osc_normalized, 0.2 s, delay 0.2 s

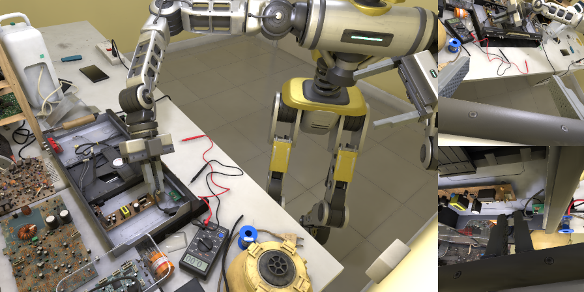R 461 -449 87, 56 33 -76, -71 67 -23, 10. L 334 -29 315, 10 -90 -43, -90 -27 36, 110. Camera 863 -265 610, -74 -8 -67, -15 99 5

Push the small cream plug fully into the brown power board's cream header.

[-0.018, -0.005, -0.003, 0.101, -0.035, -0.042, 1.00, 0.000, 0.000, 0.000, 0.000, 0.000, 0.000, -1.00]
